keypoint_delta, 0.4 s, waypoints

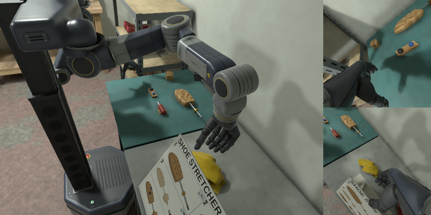R 146 457 371, -41 88 -22, 71 46 54, 48, tips 15 15 125, 21 79 126, 5 76 125, -12 76 122, -28 79 111. L -168 690 1103, -3 100 1, -88 -2 -47, 87, tips 15 4 125, 21 -98 125, 4 -99 125, -12 -100 122, -28 -99 105. Base. Camera 1556, 3 65 76, 100 -4 0

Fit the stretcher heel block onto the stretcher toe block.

R542573556491525539579512575t499480500i500520500m499524500r499522499l500520494 L574489510507495465453501541t500502500i500499500m500500500r500500500l500499500 B500500500
